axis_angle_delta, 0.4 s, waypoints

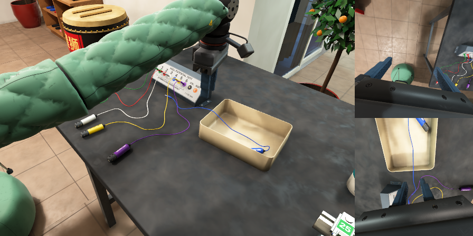R 851 -693 118, 0 0 -100, -91 -42 0, 32. L 853 -66 309, 0 0 -100, 0 -100 0, 110. Camera 463 -1072 455, 47 62 -63, 80 -60 1

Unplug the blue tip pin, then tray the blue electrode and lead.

right position: -0.5 2.4 -4.9; gripper: 2.9
left position: 0.0 0.0 0.0; rotation: -0.77 -0.64 -0.07 0.1
